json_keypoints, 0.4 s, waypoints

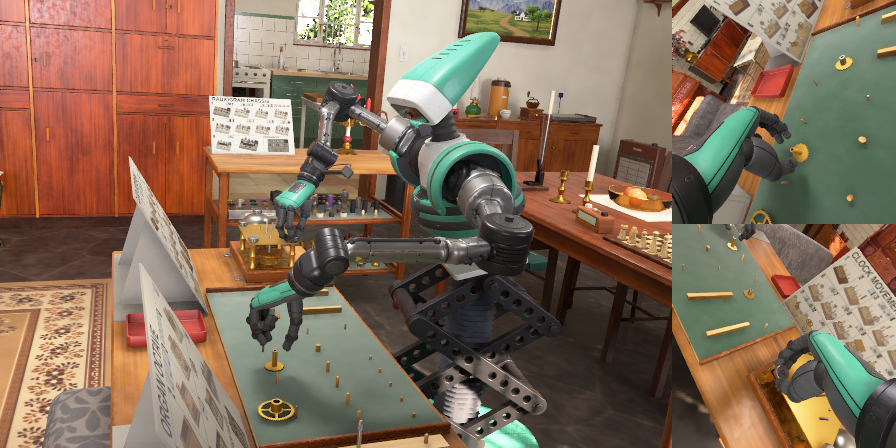R 464 28 113, 0 0 -100, 74 67 0, 15, tips 10 32 124, 24 60 124, 6 63 125, -10 41 57, -21 40 52. L 527 504 64, 0 0 -100, -81 58 0, 30, tips 15 -24 124, 24 -69 125, 6 -69 125, -10 -40 66, -22 -39 60. Base. Camera 603 1579 595, -15 -95 -27, -99 13 8
{"right": {"points": [464.1, 27.5, 232.8, 450.7, 16.1, 112.8, 476.7, 39.6, 112.7], "thumb": [10.4, 31.6, 123.7], "index": [24.2, 60.1, 124.5], "middle": [6.4, 63.2, 125.0], "ring": [-9.6, 41.0, 57.1], "little": [-21.4, 40.5, 51.6]}, "left": {"points": [527.4, 504.3, 183.6, 507.1, 518.5, 63.6, 547.6, 489.6, 63.6], "thumb": [14.6, -24.4, 124.2], "index": [23.7, -69.1, 125.3], "middle": [6.2, -69.0, 124.9], "ring": [-9.6, -40.3, 66.1], "little": [-21.7, -39.3, 59.5]}, "base": [0.0, 0.0, 0.000]}

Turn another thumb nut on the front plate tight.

{"right": {"points": [464.6, 31.0, 233.0, 454.1, 26.8, 113.1, 473.2, 34.8, 112.9], "thumb": [23.1, 66.9, 107.5], "index": [20.9, 46.6, 118.5], "middle": [5.2, 45.2, 116.0], "ring": [-10.4, 41.6, 56.7], "little": [-21.6, 41.7, 50.4]}, "left": {"points": [527.6, 504.4, 183.8, 507.8, 518.7, 63.8, 547.5, 489.9, 63.8], "thumb": [14.9, -24.7, 124.3], "index": [23.2, -69.1, 125.5], "middle": [6.2, -68.2, 124.7], "ring": [-9.6, -40.3, 65.8], "little": [-21.6, -39.3, 59.6]}, "base": [0.1, -0.3, 0.000]}
